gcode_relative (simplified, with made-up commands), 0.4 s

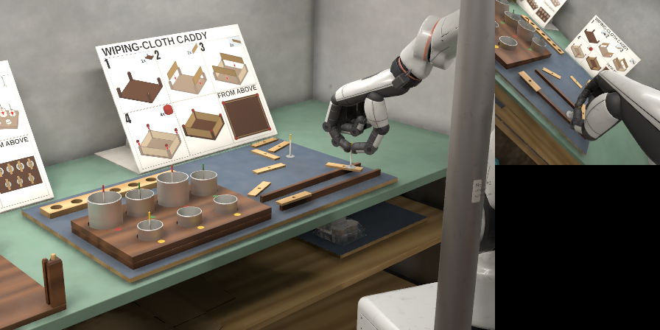R 466 57 886, 10 5 -99, 81 57 11, 0, tips 24 57 154, 27 76 156, 9 62 100, -14 57 90, -30 56 81. Base. Camera -908 773 1413, 89 -32 -34, -34 -94 -1

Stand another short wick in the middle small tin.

G91 G1 X-14.0 Y91.3 Z7.7 A-0.1 B0.0 C-3.5 S0.6
M100 (index) -0.6 -1.9 -0.5
M100 (middle) 0.2 0.2 -5.1
M100 (ring) -0.8 1.0 -5.5
M100 (little) -0.7 1.7 -5.0
